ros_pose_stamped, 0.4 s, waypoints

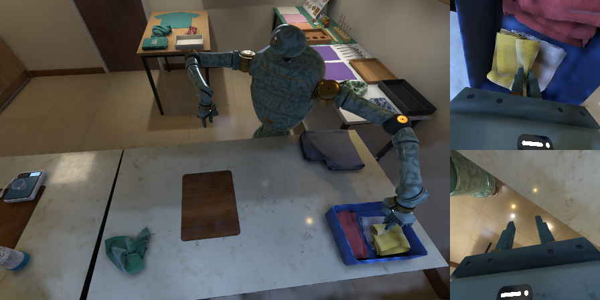R 460 -243 149, 0 0 -100, 100 1 0, 43. L 403 739 87, 21 20 -96, -69 -66 -29, 8. Base. Camera 1054 366 981, -48 -39 -79, -62 78 -1
right_pose: {position: {x: 0.4604, y: -0.2433, z: 0.1494}, orientation: {x: 0.703, y: 0.711, z: -0.002, w: 0.002}}
right_gripper: {position: 0.0427}
left_pose: {position: {x: 0.4028, y: 0.7394, z: 0.0869}, orientation: {x: -0.910, y: 0.386, z: -0.059, w: 0.135}}
left_gripper: {position: 0.0079}
base: {forward: 0.0000, left: 0.0000, turn_left: 0.000}

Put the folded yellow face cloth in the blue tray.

right_pose: {position: {x: 0.4606, y: -0.2435, z: 0.1492}, orientation: {x: 0.703, y: 0.711, z: -0.001, w: 0.002}}
left_pose: {position: {x: 0.3803, y: 0.7179, z: 0.0666}, orientation: {x: -0.917, y: 0.389, z: -0.037, w: 0.083}}
left_gripper: {position: 0.0046}
base: {forward: 0.0000, left: 0.0001, turn_left: -0.001}
